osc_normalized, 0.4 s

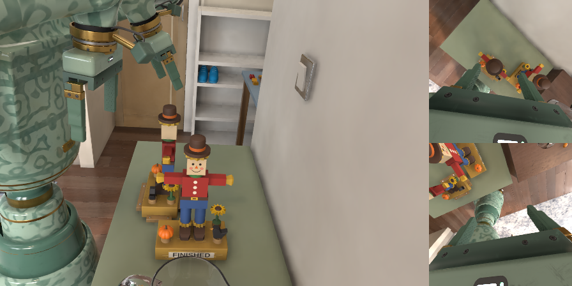R 361 -243 394, -9 0 -100, 0 -100 0, 110. L 419 33 388, 31 26 -91, 64 -77 0, 82. Base. Camera 604 -717 635, -7 88 -48, 99 12 8

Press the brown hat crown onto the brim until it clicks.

[0.000, 0.000, 0.000, 0.000, 0.000, 0.000, -1.00, 0.099, -0.005, 0.190, 0.000, -0.005, -0.003, -0.69, 0.000, 0.000, 0.000]
